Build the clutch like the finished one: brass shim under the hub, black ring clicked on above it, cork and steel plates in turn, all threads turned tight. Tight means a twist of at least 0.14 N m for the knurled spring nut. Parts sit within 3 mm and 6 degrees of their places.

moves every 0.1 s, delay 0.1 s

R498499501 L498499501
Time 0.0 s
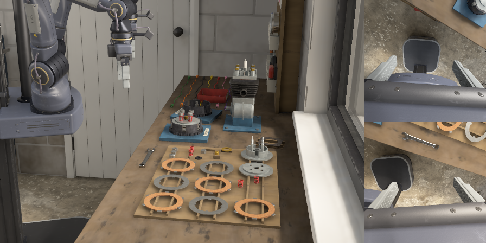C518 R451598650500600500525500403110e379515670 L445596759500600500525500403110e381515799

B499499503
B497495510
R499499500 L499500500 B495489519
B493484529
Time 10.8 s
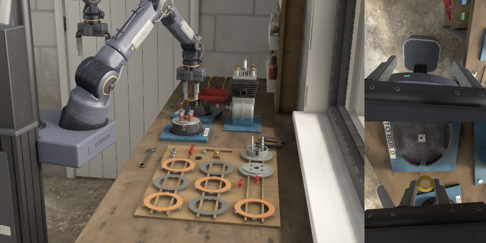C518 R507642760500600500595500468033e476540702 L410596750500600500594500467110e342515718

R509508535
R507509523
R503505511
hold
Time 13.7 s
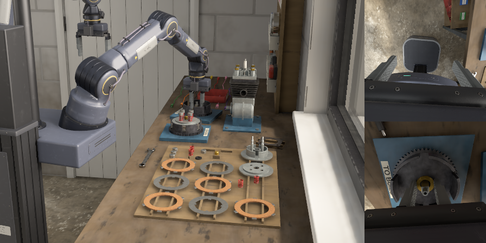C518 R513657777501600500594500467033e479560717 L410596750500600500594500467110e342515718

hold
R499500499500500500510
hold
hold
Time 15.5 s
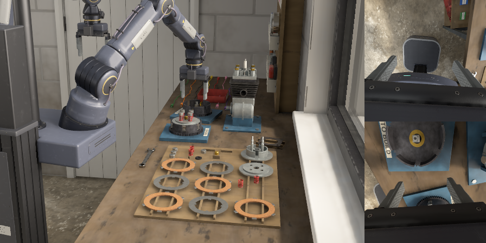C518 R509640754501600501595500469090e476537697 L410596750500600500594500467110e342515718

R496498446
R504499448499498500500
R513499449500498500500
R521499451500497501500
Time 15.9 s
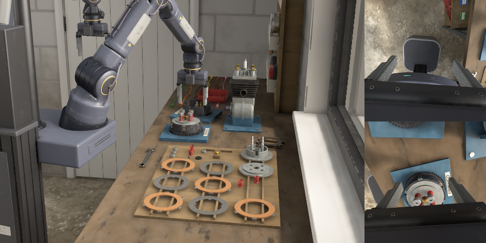C518 R508639731501600500596499473091e474529683 L410596750500600500594500467110e342515719

R526499454
R529499456499498500500
R531499456500497499500
R531499457500497500500
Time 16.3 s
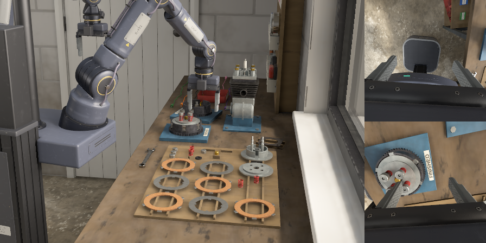C518 R519639711500600500597500476091e476527673 L411596750500600500594500467110e342515719

R532499457500498500500
R532499457500498500500
R531500458500498499500
R531500458499498499500
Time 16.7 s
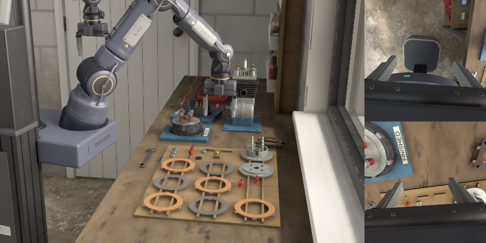C518 R533639693500600501598500480091e480529667 L410596750500600500594500467110e342515719

R531500457499498500500
R532500456500498500500
R532501457500498499500
R530502459500498499500
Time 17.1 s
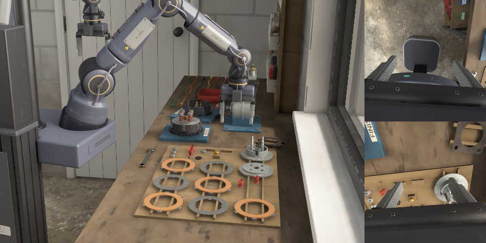C518 R547640675500600500599500483091e486534663 L410596750500600500594500467110e342515719

R529503460500498500500
R522505468
R515506478500499499500
R507504489
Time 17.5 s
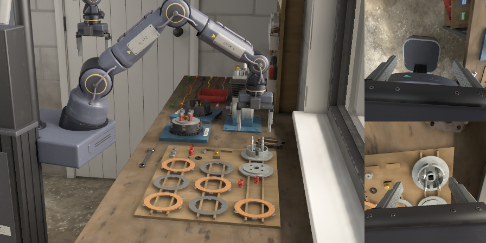C518 R560642659500600500599500485091e493542658 L411596750500600500594500467110e342515719

R502500496
hold
hold
R498502500500501500500
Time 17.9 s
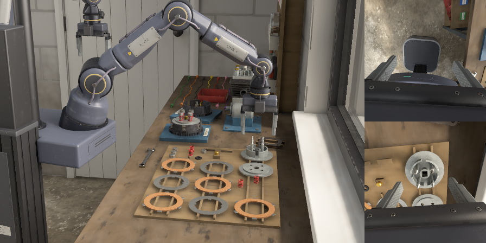C518 R562643656501600500599500486091e494544657 L410596750500600500594500467110e342515719

R498506501500502500500
R499514500
R499521500
R499526499
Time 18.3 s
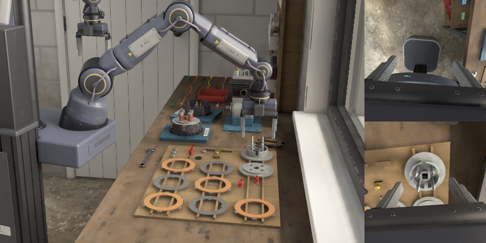C518 R562647656500600500599500484091e495545657 L410596750500600500594500467110e342515719

R499526500
R499521500
R498514500
R499507499
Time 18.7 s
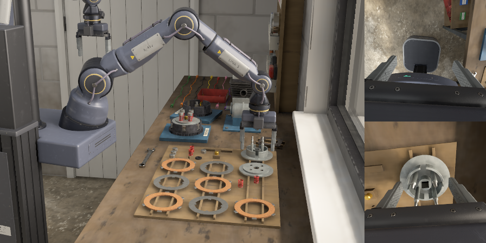C518 R562658657500600500599500484091e499551658 L411596750500600500594500467110e342515719

hold
hold
R499498500500500500475
hold
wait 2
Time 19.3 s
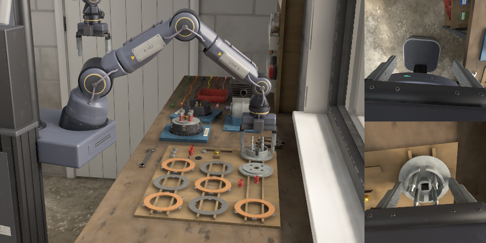C518 R562659656500600500599500484091e500552658 L410596750500600500594500467110e342515719

hold
hold
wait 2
R498493499
R498486500500500500490
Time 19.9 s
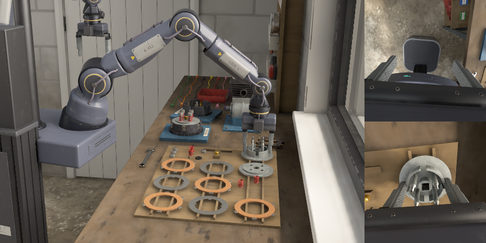C518 R562659656500600500599500484073e500552658 L410596750500600500594500467110e342515719

R494472506
R489460514500501500500
R480460524500502500500
R473467534500503500500
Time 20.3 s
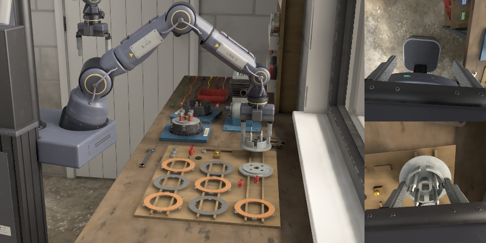C518 R560649659500600500599500484073e495545659 L411596750500600500594500467110e342515719

R468476540500503500500
R466482542500502500500
R465487543500502500500
R465490544500503501500
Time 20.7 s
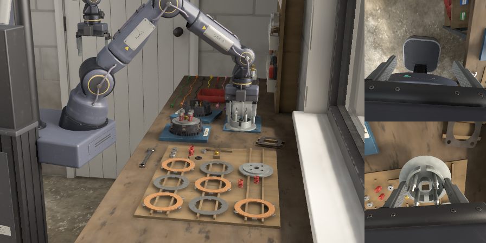C518 R547638676501600500598499480073e484533663 L410596750500600500594500467110e342515719

R465493544500503501500
R465495544500503500500
R464496545501503500500
R464497545501503500500
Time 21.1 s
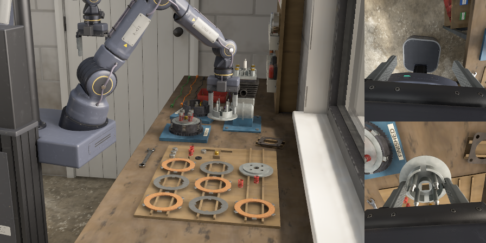C518 R533635695500600499597500476073e477527667 L411596750500600500594500467110e342515719

R464498545500503500500
R465499545500503500500
R467500547500503500500
R470500548500503500500e501505520
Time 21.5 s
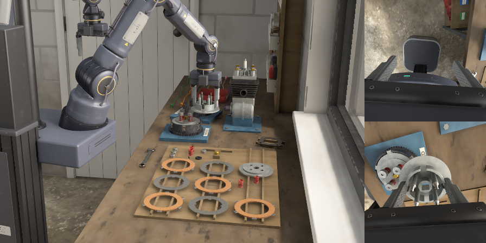C518 R518635714501600500596499471073e474526673 L410596750500600500594500467110e342515719

R476500551501503500500
R483500554501503501500
R494500556
R503500555500502500500
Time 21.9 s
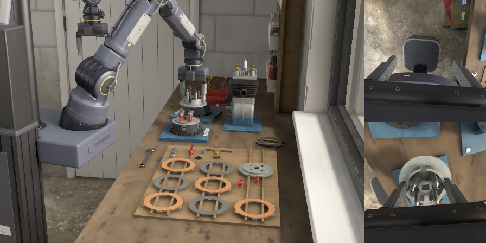C518 R508635736500600500594500467073e474529683 L410596750500600500594500467110e342515719

R507501555500503499500
R508503555501503499500
R509506555501502500500
R509510550501502500500
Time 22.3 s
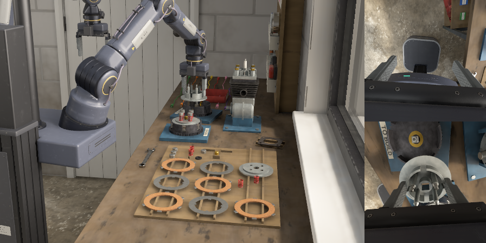C518 R510637760500600500593500464073e477539700 L410596750500600500594500467110e342515718

R506514537
R503515524501501499500
R502509510
hold
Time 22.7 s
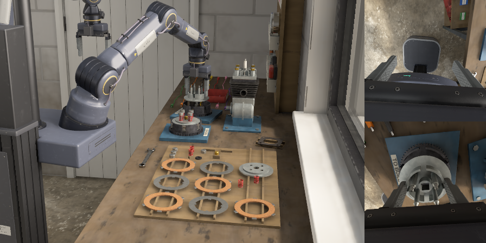C518 R513643776500600500592500462073e478553713 L410596750500600500594500467110e342515718

hold
hold
R499499499
R499500499
